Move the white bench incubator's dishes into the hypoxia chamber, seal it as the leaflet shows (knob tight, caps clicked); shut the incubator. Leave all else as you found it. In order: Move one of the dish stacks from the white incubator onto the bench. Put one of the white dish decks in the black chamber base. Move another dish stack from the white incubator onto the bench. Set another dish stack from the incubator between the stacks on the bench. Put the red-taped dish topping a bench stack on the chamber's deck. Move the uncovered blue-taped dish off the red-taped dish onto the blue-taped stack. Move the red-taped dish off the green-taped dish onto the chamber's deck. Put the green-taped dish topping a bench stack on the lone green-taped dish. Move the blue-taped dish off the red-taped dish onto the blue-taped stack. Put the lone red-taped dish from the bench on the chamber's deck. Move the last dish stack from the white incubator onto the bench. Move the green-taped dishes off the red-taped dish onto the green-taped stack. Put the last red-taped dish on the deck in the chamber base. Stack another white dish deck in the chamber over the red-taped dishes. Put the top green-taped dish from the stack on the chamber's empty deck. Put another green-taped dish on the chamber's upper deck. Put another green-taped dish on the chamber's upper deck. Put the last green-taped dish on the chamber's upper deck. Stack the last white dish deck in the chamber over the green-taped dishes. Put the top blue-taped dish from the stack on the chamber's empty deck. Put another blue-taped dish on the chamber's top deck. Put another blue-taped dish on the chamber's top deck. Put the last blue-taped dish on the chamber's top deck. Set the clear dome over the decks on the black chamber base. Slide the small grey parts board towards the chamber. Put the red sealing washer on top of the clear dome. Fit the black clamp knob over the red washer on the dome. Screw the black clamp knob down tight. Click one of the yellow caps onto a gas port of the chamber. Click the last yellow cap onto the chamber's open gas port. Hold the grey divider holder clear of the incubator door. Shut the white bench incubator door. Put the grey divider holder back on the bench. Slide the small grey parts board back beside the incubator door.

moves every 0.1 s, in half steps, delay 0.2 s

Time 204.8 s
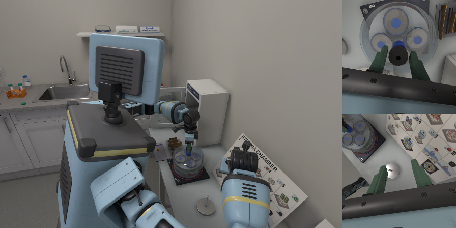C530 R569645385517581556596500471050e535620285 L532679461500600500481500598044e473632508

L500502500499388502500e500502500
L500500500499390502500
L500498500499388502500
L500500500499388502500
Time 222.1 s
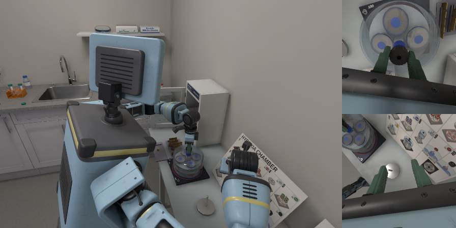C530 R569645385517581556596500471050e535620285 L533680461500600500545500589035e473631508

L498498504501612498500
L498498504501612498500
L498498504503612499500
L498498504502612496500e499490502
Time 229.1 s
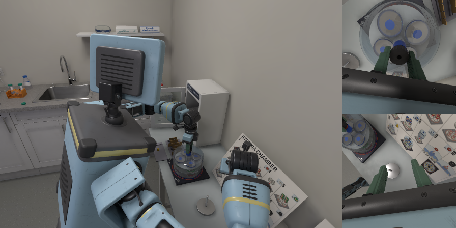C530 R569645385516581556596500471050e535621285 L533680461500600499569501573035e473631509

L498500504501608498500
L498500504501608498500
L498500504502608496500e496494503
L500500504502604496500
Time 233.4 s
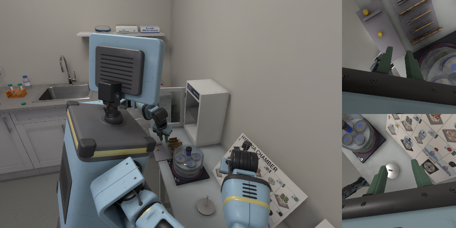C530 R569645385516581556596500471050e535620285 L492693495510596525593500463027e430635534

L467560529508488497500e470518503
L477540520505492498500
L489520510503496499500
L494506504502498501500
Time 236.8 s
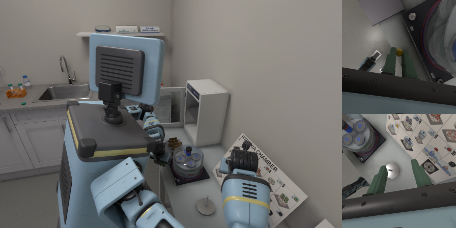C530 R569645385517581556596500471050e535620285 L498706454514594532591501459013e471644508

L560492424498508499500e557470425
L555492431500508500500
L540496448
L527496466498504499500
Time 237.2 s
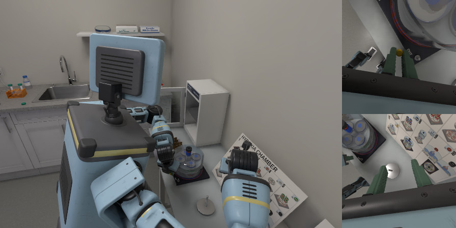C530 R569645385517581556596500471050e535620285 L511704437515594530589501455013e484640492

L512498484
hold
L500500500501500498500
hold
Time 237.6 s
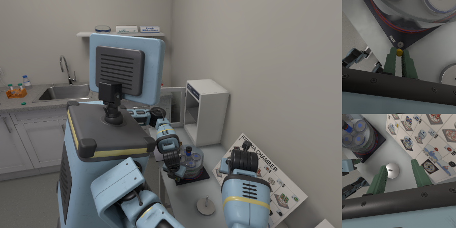C530 R569645385517581556596500471050e535620285 L516703431515594529588501452013e486640487

hold
L507502508
L511506514
L511508514
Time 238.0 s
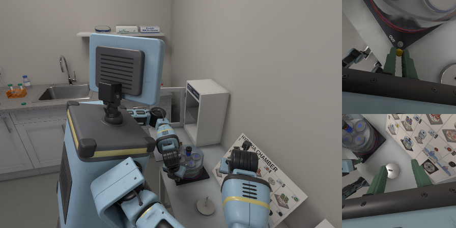C530 R569645385517581556596500471050e535620285 L516703431516594530588500452013e486640487

L508508511
hold
L501502503
hold
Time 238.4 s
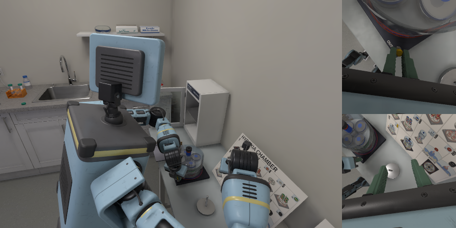C530 R569645385517581556596500471050e535620285 L518705434516594530588500452013e485640489

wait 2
L500504500
L500508500
L500510500
L501510498
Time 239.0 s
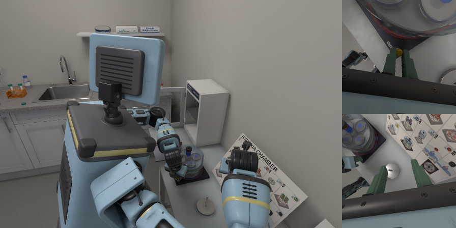C530 R569645385517581556596500471050e535620285 L518706434516594530588500452013e485640489

L501512498
L500510500
L500512500
L500516500
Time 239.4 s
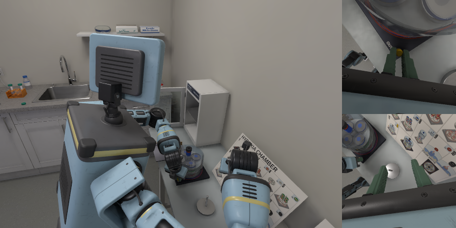C530 R569645385517581556596500471050e535620285 L518708434516594530588500452013e485641488

L503518499
L502500501
hold
hold
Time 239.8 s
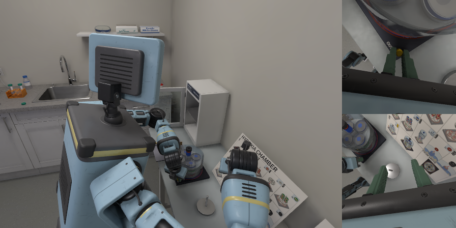C530 R569645385516582556596500471050e535620285 L518708434516594530588500452013e485642488

hold
hold
hold
L500500500
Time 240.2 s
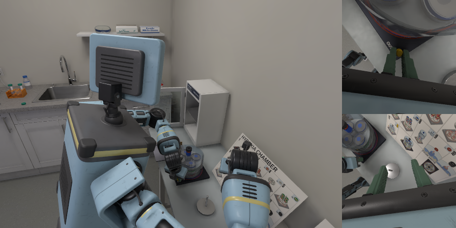C530 R569645385517581556596500471050e535620285 L518708434516594530588500452013e485642489

hold
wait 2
L500500500500500500514
L500498500
L501498498
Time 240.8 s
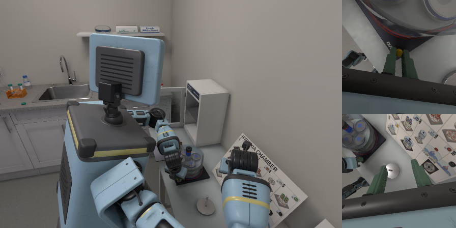C530 R569645385517581556596500471050e535620285 L518708434516594530588500452021e485642489

hold
L498494499499498502500
L492478494494494504500
L481466498489490506500
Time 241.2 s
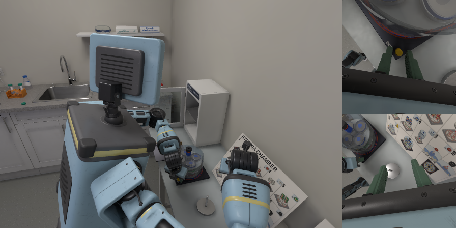C530 R569645385517581556596500471050e535620285 L518708434516594530588500452027e485642489

L459466525483486508500
L440474552481482509500
L432486570478480509500
L434494575478478509500
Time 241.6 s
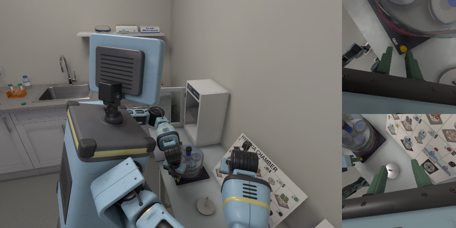C530 R569645385516581556596500471050e535620285 L512701436510597522592500460027e479641499

L442500581477478507500
L451500585477478507500
L460500590477480507500
L467500593478480505500e382492568
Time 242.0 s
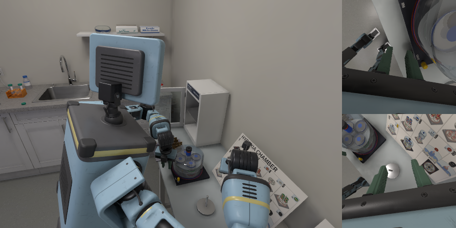C530 R569645385516581556596500471050e535620285 L497700455501600503598499478027e458643520

L471500595477480502500e379488556
L474500594477480502500e380488543
L475500595477480502500
L475500595478480501500
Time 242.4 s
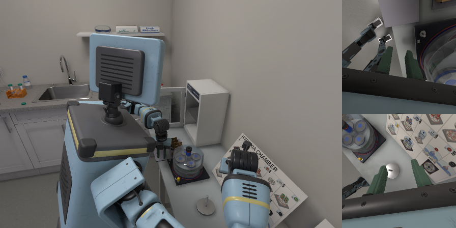C530 R569645385516581556596500471050e535620285 L491700473500599488600499491027e432641532

L475500595478480501500
L475502595477480498500
L475506595477480498500
L475512592477480498500
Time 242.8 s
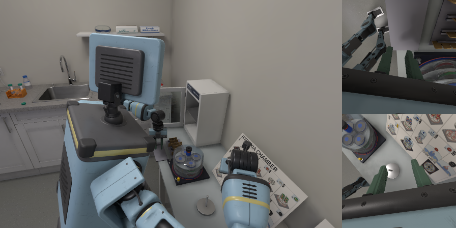C530 R569645385516581556596500471050e535620285 L485700493502596471600500506027e410639535

L477518586478480496500
L480524577482482496500
L487524556486486496500
L490518535490492498500
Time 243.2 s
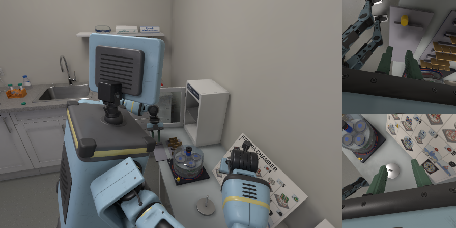C530 R569645385517581556596500471050e535620285 L479703513510589456598500521027e399639534

L495510515496496500500
hold
hold
hold
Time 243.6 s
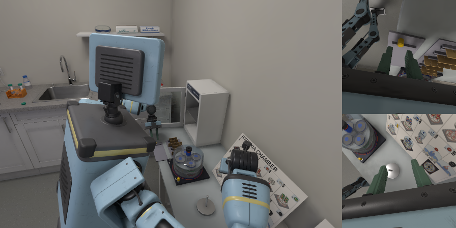C530 R569645385517581556596500471050e535620285 L478706519513586451596500526027e397640534

L504516497500502500500e508498502
L504532495
L504532497500502500500
L500524500
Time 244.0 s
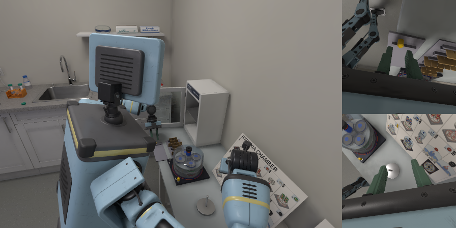C530 R569645385517581556596500471050e535620285 L478709518513586451597500526027e399640534

L500512500
hold
hold
L500500500500500500480
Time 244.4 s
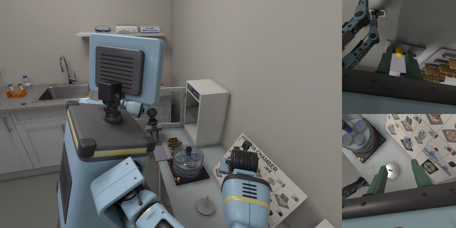C530 R569645385517581556596500471050e535620285 L478713518512586451597500525027e399641534

hold
hold
hold
hold
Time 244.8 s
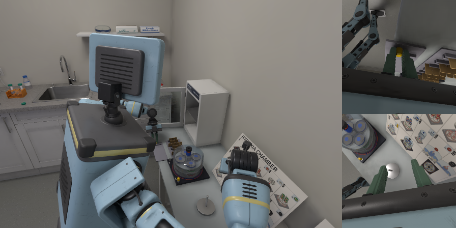C530 R569645385517581556596500471050e535620285 L478713518512586451597500525013e399641534

hold
L499480497500496500500
L499458493500490500500
L497434479500484500500
L495422460500480500500
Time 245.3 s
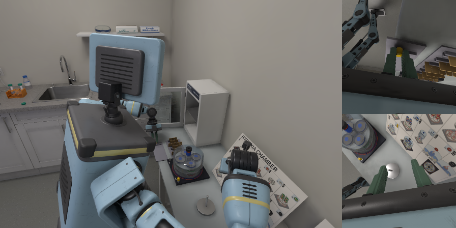C530 R569645385517581556596500471050e535620285 L478707517515587452595500530013e397640534

L500438434500476500500
L510464412497474501500
L535484406497472501500
L562494410497472501500e553514509
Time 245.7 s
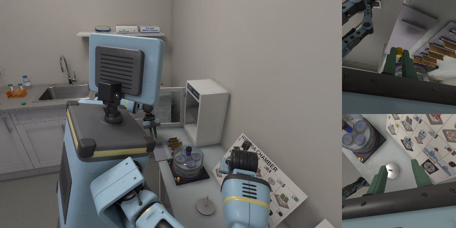C530 R569645385517581556596500471050e535620285 L480696502523587456588500547013e391635533

L577500417498474499500e577518510
L580504423500474500500
L576514427500474500500
L568524435498474499500
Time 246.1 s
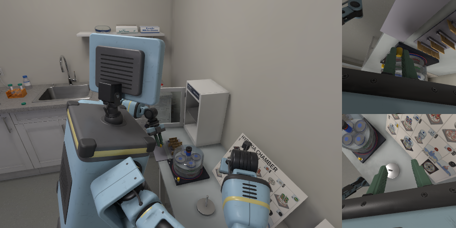C530 R569645385517581556596500471050e535620285 L494696486531587461579500562013e406639535

L548530454498480499500
L526530477500486500500
L511520492500492500500
L504510497
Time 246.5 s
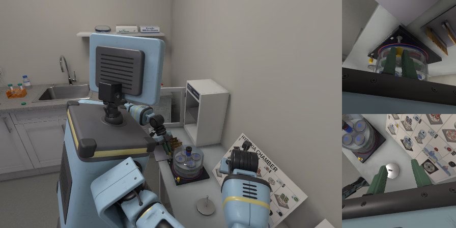C530 R569645385517581556596500471050e535620285 L505702476537587466568500573013e419646533

hold
hold
L500500500
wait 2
L498502499
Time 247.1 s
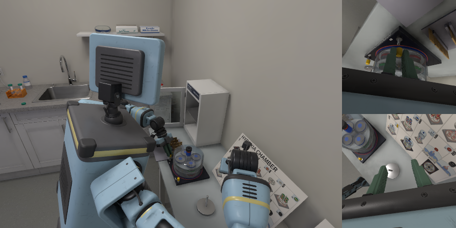C530 R569645385517581556596500471050e535620285 L506703476537587466568500573013e420647533

L496506498
L496510498
L498510499
L498510499
L501510498
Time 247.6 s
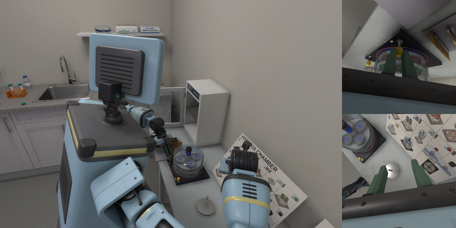C530 R569645385517581556596500471050e535620285 L505705475537587466568500573013e420647533

L501512498
L500512500
L499512502
L499512502
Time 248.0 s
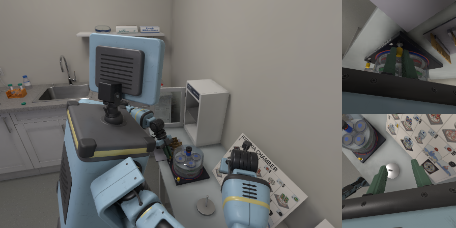C530 R569645385517581556596500471050e535620285 L505707475537587466568500573013e420649533

L500512500
L499516502
L499518502
L499522502
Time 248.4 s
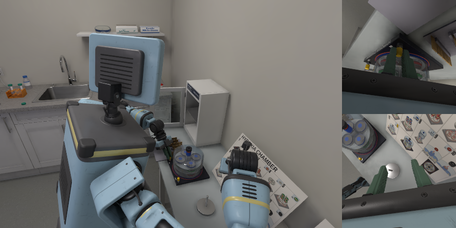C530 R569645385517581556596500471050e535620285 L505708475538586466568499573013e419649533

L499500502
hold
hold
hold
